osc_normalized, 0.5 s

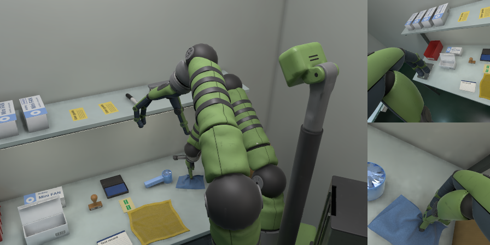R 459 -585 47, -10 3 -99, 37 -93 -7, 0, tips 16 33 147, 16 48 143, 7 36 69. L 361 -13 708, 0 0 -100, -100 0 0, 118, tips 15 27 141, 23 -110 144, 6 -110 144. Camera 14 813 1283, 28 -80 -53, -94 -34 1

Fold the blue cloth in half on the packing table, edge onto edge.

[0.041, -0.100, -0.139, 0.000, 0.000, 0.000, 1.00, 0.000, 0.000, 0.000, 0.000, 0.000, 0.000, 0.000, 0.000, 0.000, 0.000, 0.000, 0.000, 0.000, 0.000, 0.000, -1.00, 0.000, 0.000, 0.000, 0.000, 0.000, 0.000, 0.000, 0.000, 0.000]
